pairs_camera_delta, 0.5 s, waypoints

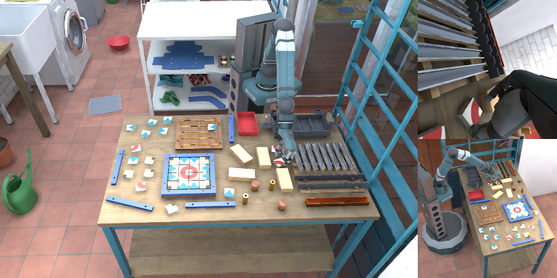R 321 87 1385, -33 77 54, 41 63 -66, 30, tips 15 15 124, 15 78 125, 6 43 74. Base. Camera 1067, 0 -72 -70

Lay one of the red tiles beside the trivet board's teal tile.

position x=+1 y=+15 z=+15 rotation rx=+0.0 ry=+0.1 rz=-0.1 grip=-2 thumb thumb_x=+0 thumb_y=+1 thumb_z=+0 index index_x=+0 index_y=-1 index_z=+0 middle middle_x=+0 middle_y=+0 middle_z=+0
